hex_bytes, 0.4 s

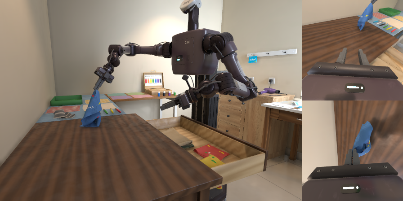R -333 103 1019, -47 81 -36, 64 59 50, 2. L 61 165 776, -88 42 23, 26 0 97, 36. Base. Camera 451, 0 17 99, 100 0 0

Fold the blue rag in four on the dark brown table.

67088E4E373C79C766FFF800800800800800800ABC800800800
